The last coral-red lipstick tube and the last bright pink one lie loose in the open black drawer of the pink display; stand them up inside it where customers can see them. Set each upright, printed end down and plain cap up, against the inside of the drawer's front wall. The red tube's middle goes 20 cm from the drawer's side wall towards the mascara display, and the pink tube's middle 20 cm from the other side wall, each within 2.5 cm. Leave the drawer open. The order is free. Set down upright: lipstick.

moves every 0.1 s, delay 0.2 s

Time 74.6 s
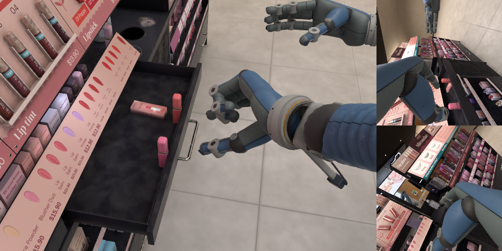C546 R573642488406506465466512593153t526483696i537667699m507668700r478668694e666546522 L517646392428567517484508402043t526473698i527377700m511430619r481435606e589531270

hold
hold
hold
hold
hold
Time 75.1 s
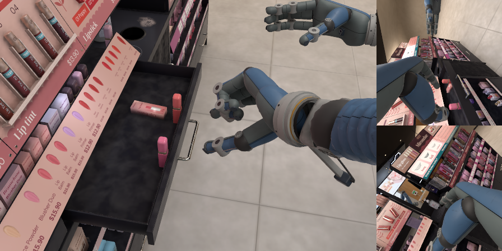C546 R573642488406507465466512593153t526483696i537667699m507668700r478668694e666546522 L518646391428568517484507402043t526473698i527377700m511430619r481435607e590529270

hold
hold
hold
hold
hold
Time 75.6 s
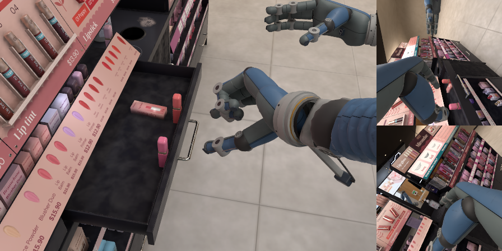C546 R573642488406506465466512593153t526483696i537667699m507668700r478668694e667546522 L519645391428568517484507402043t526473698i527377700m511430619r481435607e590529270

done
